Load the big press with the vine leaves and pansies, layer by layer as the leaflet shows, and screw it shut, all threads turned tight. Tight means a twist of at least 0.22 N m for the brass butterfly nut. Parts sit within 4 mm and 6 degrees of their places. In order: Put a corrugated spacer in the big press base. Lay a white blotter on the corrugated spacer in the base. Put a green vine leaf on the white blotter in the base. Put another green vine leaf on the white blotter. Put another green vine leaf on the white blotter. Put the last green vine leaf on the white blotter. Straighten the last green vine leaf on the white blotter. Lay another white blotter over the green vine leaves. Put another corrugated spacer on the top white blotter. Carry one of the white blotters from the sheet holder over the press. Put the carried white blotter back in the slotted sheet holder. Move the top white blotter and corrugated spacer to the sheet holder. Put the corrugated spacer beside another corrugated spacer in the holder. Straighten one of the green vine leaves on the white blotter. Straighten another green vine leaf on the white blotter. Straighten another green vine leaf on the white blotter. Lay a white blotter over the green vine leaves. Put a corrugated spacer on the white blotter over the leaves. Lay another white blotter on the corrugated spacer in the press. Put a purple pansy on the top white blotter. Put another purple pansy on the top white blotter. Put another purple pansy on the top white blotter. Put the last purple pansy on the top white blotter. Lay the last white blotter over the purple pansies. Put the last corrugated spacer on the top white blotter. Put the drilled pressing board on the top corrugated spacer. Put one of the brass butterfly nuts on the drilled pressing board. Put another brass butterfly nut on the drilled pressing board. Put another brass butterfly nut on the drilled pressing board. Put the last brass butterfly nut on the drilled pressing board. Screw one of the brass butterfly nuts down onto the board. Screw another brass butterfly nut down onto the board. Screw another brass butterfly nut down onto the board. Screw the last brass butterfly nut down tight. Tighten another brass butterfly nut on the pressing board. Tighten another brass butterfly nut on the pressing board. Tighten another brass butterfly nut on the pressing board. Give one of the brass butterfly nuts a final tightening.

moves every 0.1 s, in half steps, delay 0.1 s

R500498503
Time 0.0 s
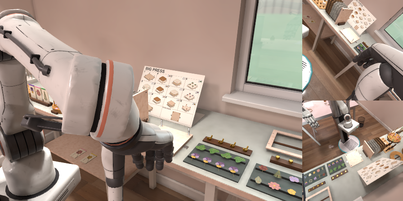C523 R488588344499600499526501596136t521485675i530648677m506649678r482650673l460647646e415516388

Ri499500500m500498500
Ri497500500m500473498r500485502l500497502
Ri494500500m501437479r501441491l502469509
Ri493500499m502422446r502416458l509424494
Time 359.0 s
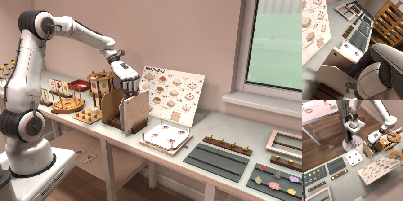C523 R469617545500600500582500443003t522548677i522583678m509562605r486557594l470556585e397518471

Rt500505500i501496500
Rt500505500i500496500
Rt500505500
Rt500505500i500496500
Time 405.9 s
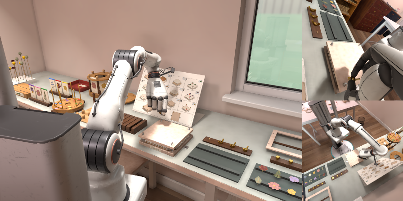C523 R510641536501600500517499401003t525548655i526581656m509564589r486560579l469559572e475554469

hold
R500510497501500501500
R500528497
R500538497
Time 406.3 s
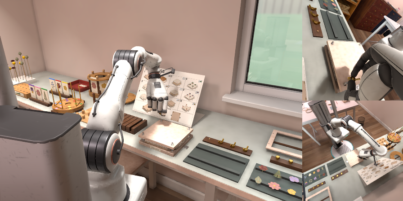C523 R510643536500600500517500401003t525548655i526581656m509564589r486560579l469559572e475554470

R499532499
R499522499
R500516497
R501510499
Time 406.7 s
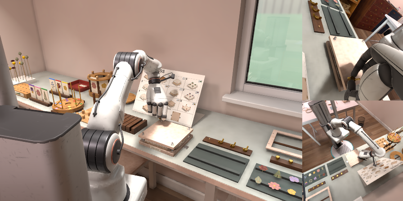C523 R509650536500600500517500401003t525548655i526581656m509564589r486560579l469559572e476556471

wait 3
Rt500504498i501496498
Rt500501499i500498499
Rt500499500i500501500
R500498497t500498500i500501500
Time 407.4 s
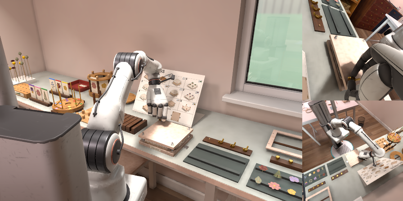C523 R509651536500600500517500401003t524548654i526582657m509564589r486560579l469559572e476557471

Rt500498500i500502500
Rt500497500i500502500
Rt500495500i499507499m500499503r500499502l500499502
Ri499507499m500499508r500496504
Rt500498500i499505500m500499508r500498509l501497507
Rm500500509r500499506l501498504
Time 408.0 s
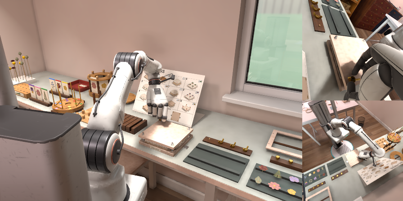C523 R509651536500600500517500401011t524543654i525588656m509563592r486558581l469559574e476557471

Rm500500508r500500504l501498508
Rm499499507r500500503
Rl501499505
Rm500500502r500500503
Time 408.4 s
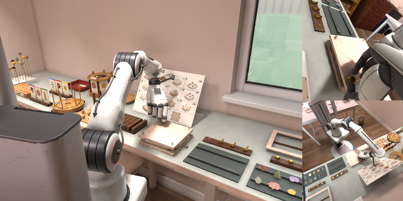C523 R509651536500600500517500401012t524542654i525590657m509562603r486557588l469556582e476557471

Rr500500503l501500502
Rm500500501r500500503l500500501
hold
hold
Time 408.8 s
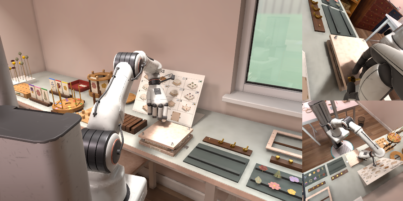C523 R509651536500600500517500401012t524543654i524590657m509562605r486557593l470555585e476557471

R502498496r500500501
hold
hold
hold
R500478497
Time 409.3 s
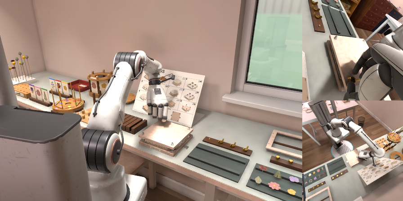C523 R510651536500600500517500401012t524543654i525590657m509561605r486557594l470555585e476556471

R504458496
R526450484
R551458469
R576472453
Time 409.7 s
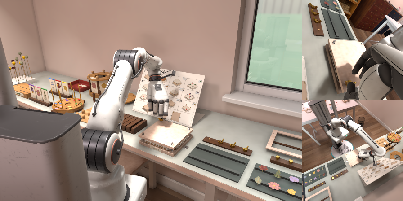C523 R512644535500600501517501402012t524543654i525590657m509561605r486557594l470555585e476553469

R592484444
R601494441
R601498441
R602500440
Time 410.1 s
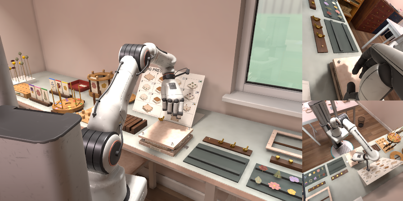C523 R531640524499600501517501402012t524543654i525590657m509561605r486557594l470555585e484547462

R602502437
R604502438
R601502441
R601508441
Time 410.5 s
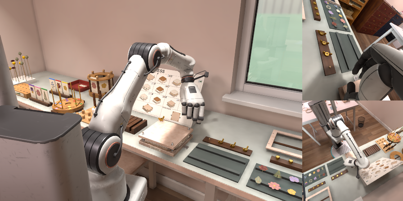C523 R550640513499600500517501402012t524543654i525590657m509561605r486557594l470555585e493546457

R595518444
R582538450
R565552461
R543552473
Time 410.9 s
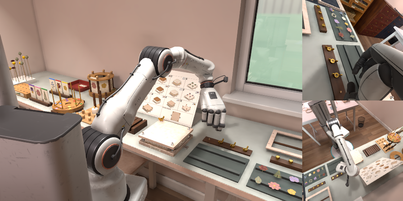C523 R574645500499600500517500401012t524543654i525590657m509561605r486557594l470555585e503549453

R525538485
R509520495
hold
hold
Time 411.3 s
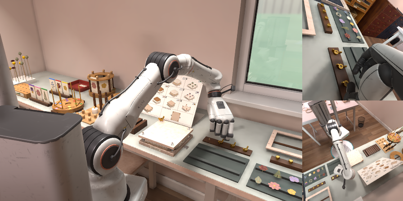C523 R581654496499600500517500401012t524543654i525590657m509561605r486557594l470555585e507554453

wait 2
R499498499
hold
R497498500
hold
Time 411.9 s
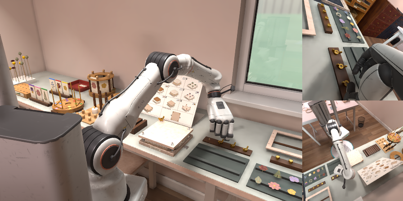C523 R581654496500600500517500402012t524543654i525590657m509561605r486557594l470555585e507554453

hold
hold
R497512500
R496526501501500499500
R496534501
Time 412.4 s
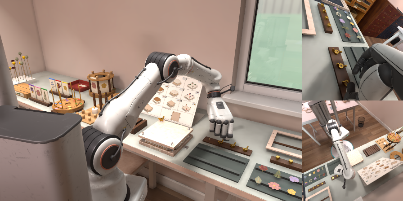C523 R581655496500600500517500402012t524543654i525590657m509561605r486557594l470555585e507554454

R497532500
R496526498
R499518499
R499508499
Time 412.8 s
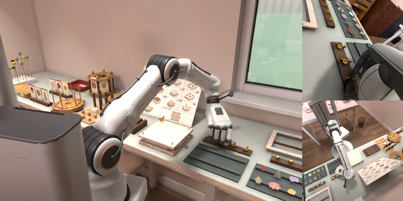C523 R580662497500600500517500402012t524543654i525590657m509561605r486557594l470555585e508557455

hold
R499498499
hold
Rt500503500i500498500
Rt501505500i501495500
hold
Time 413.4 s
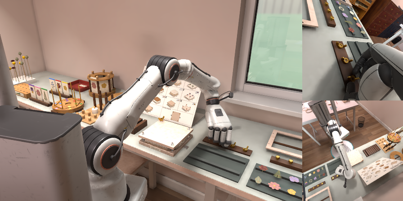C523 R580663497500600501517500402011t524543654i525590656m509561605r486557594l470555585e508557455

Rt500503500i500495500
Rt500502500i500495500
Ri500495500
Rt500503500i501495500
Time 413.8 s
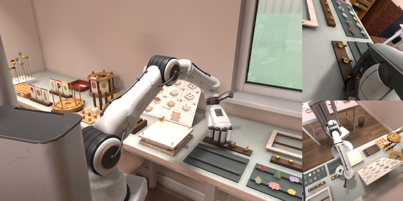C523 R580663497500600501517500402004t524548655i525585657m509561605r486557594l470555585e508557455

Rt500500499i500499499
Rt500502498i500498498m500500498r500500497l501501498
Rt501504497i501496497m500500495r500500496l501501496
R499496499t501505498r500500496
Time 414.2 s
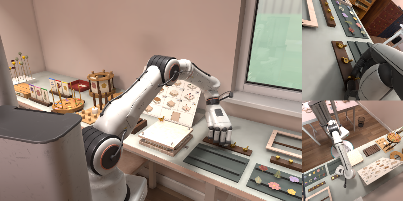C523 R580663497500600501517500402003t524548654i526583656m509561605r486557593l470555584e508557455

R499486499t501505498i501495498m500500495r500500496l501501496
R496472498t500505499m500500496r500500496l501501496
R486452500m500500496r500500496
R470436500m500500496r500501496l500501497
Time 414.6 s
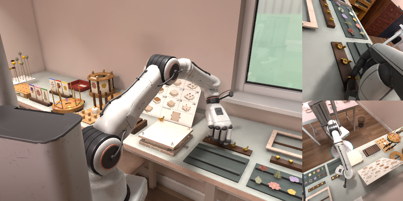C523 R580661497500600501517501402001t525549654i526582656m509562598r486557588l470557579e508556454

R443424504t501506498i501495498m500500496r500501496l500501497
R418428503m500500496r499501496l500501497
R395444505i501494498m500500496r499501497l500501497
R385464506
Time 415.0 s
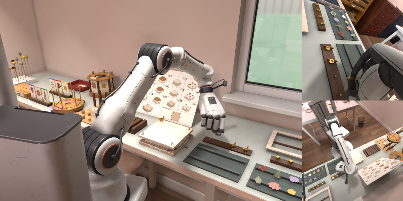C523 R569646498501600501518501402001t525549654i526582656m509562593r486558583l470558575e499544451

R380478506m500502498r500502498l500501498
R377484506
R378488505
R380490506m500501499r499502499
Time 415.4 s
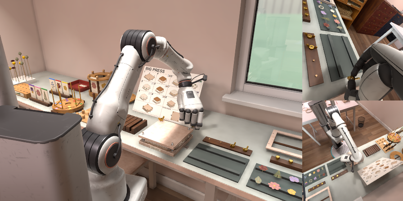C523 R543640499502600501518501402002t525549654i526582657m509563590r486559580l469559572e486532447

R378494507
R378498507
R378504505498500504500
R378506505
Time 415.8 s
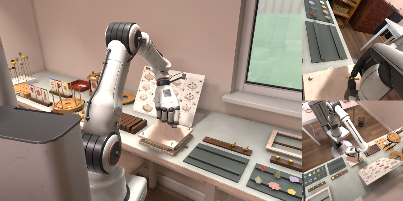C523 R518639501502600501518501402002t525550654i526582657m509564589r485561579l469560572e475527444

R387508505
R398506505
R419506504498502504500
R446504501
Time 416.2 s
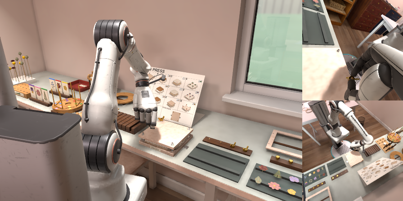C523 R493640502501600501518501402002t525550654i526582657m509564589r485561579l469560572e466525444

R473502501
hold
R501500499
hold
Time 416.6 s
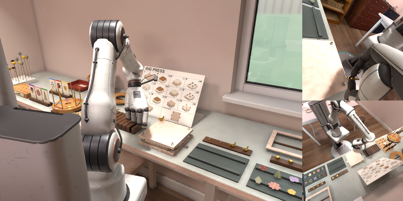C523 R485641502500600500517500401002t525550654i526582657m509564589r485561579l469560572e464525445

hold
hold
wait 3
R500518494510500502500
R499536493518500505500
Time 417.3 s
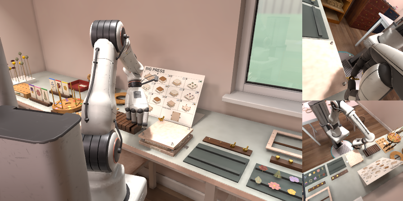C523 R485641503499600500517500401002t525550654i526582657m509564589r485561579l469560572e464525445

R499536493517500506500
R500524497511500503500
R500518497506500503500
R500512497
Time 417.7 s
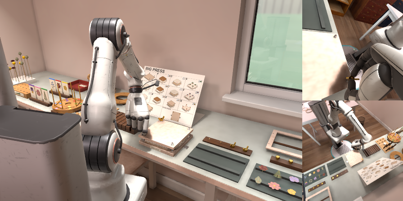C523 R485648503496599510517511402002t525550654i526582657m509564589r485561579l469560572e464523442

R500510497
hold
hold
R500502497
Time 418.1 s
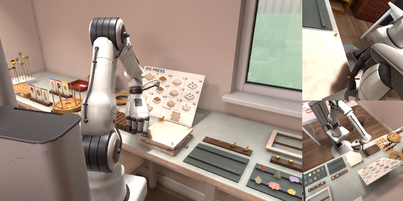C523 R485649503496599512517512402002t525550653i526582657m509564589r485561579l469560572e465523441

R500496497
R501494499
R503492500
hold
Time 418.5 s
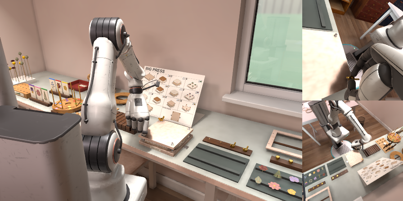C523 R485649502495599511517512402002t525550654i526582657m509564589r485561579l469560572e465523441

hold
R501498499
hold
R500498497501500499500
R499500496508500500500
